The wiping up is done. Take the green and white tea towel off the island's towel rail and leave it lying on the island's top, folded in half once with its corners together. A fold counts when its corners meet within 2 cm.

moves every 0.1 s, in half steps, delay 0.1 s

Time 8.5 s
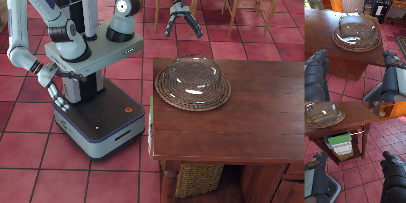C543 R428764552580558485472513405152t500408677i515590678m485590678e369663628 L557753665514553416403489477152t500592677i515409678m485409678e496659768

hold
R502502501502500500500t500504500i500497500m500497500
R507504503503502497500t500507500i500493500m500493500
R515510503507504494500t500510500i500490500m500490500
R522518505512506491500t500510500i500490500m500490500
R530524507516508488500t500509500i500490500m500490500
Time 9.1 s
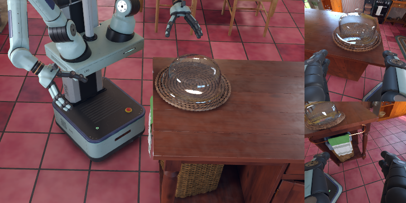C543 R429765552581557485471516405145t500415677i515583679m485583679e368664627 L556753665514553416403489477152t500592677i515409678m485409678e496659768

R535528510520510487500t500507500i500489500m500489500
R538530514522510487500t500506499i500490499m500490499
R540530513521510485500t500506499i500490499m500490499
R540532511521512485500t500506500i500490500m500490500
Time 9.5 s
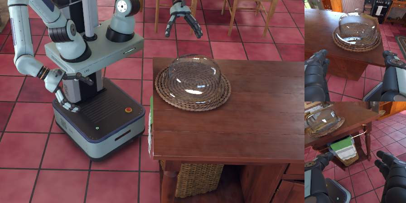C543 R436770554585552487468531411122t500426677i515570678m485570678e368666620 L556753665514553416403489477152t500592677i515409678m485409678e496659768

R538530512522512487500t500507500i500489500m500489500
R536530514524512486500t500508500i500488500m500488500
R538530514524512486500t500509500i500488500m500488500
R538530512522512487500t500509500i500488500m500488500
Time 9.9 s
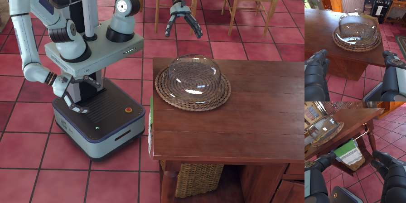C543 R444776557589545488465548420101t500434677i515557678m485557678e369671612 L557753665514553416403489477152t500592677i515409678m485409678e496659768

R538528512522510489500t500509500i500488500m500488500
R538528514522510489500t500509500i500488500m500488500
R540528513524512486500t500509500i500488500m500488500
R540528513524512486500t500509500i500488500m500488500
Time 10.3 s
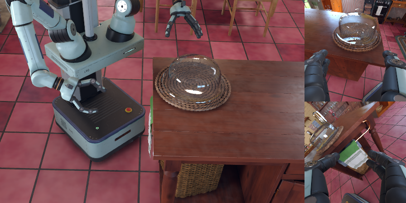C543 R453782559591538488464564432076t500445677i515543678m485543678e370676603 L556753665514553416403489477152t500592677i515409678m485409678e496659768

R540528513522512489500t500510500i500488500m500488500
R540526513522512489500t500511500i500495500m500495500
R542526515524512488500t500511500i500495500m500495500
R542526513524512488500t500512500i500496500m500496500
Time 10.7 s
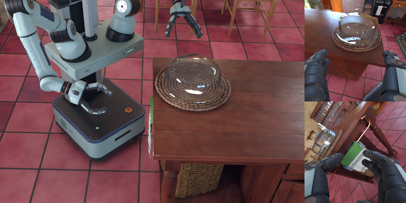C543 R461788562594532485465577447052t500456677i515530678m485530678e372683595 L556753665514553416403489477152t500592677i515409678m485409678e496659768

R542526513522512489500t500512500
R542526515522512489500t500503499i500497499m500497499
R542526515524512488500t500510497i500491498m500491498
R542524515524512488500t500502500i500500501m500500501
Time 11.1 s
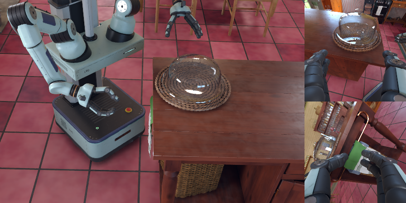C543 R470793564595527482469588464035t500469677i515527678m485527678e376691586 L556753665514553416403489477152t500592677i515409678m485409678e496659768

R542524513522512491500t500504500i500499500m500499500
R540524513522512491500t500509498i500495498m500495498
R540524515524512490500t500500501i500503500m500503500e521546468
R539522516522512491500e520546471
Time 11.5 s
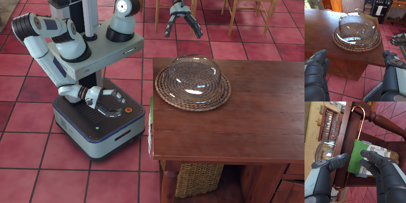C543 R479798567595523479473595482026t500474675i515523677m485523677e381700579 L556753665514553416403489477152t500592677i515409678m485409678e496659768

R532522513521510491500
R525516511515508494500i500502501m500502501
R516510507510504498500
R509504504504502499500
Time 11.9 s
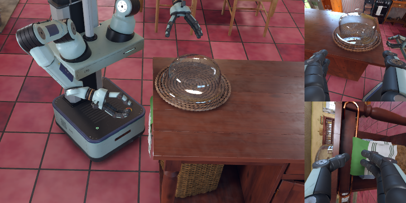C543 R486803570595520475479598498031t500473677i515526678m485526678e385708573 L557753665514553416403489477152t500592677i515409678m485409678e496659768

hold
hold
hold
R511502504t500498500i500502500m500502500
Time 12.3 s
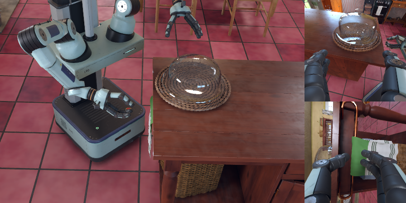C543 R487803570594520474479598500031t500473677i515526678m485526678e386709573 L556753665514553416403489477152t500592677i515409678m485409678e496659768

R526506506502498500500t500495500i500505500m500505500
R547510510502494500500t500495500
R564512510502494500500
R575514513502494500500
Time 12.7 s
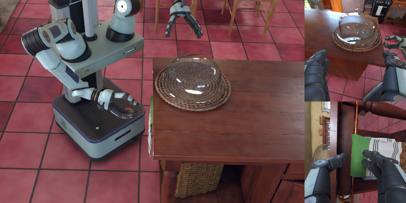C543 R494805572595520477479598500040t500468677i515531678m485531678e390711572 L556753665514553416403489477152t500592677i515409678m485409678e496659768

R577516513502492501500
R573514512500492502500
R566514511500494500500
R553512508e536522494
